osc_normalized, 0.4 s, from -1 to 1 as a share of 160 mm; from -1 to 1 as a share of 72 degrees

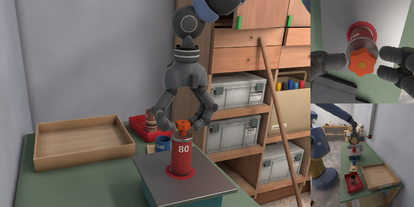R 699 0 1038, 0 0 -100, -90 -44 0, 43, tips 0 -33 158, 15 32 160, -15 32 160. Camera 727 656 1338, 7 -94 -34, -100 -8 2

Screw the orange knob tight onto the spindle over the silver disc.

[0.004, -0.003, -0.004, 0.000, 0.004, 0.622, 0.44, 0.000, 0.000, 0.000, 0.000, 0.000, 0.000, 0.000, 0.000, 0.000]
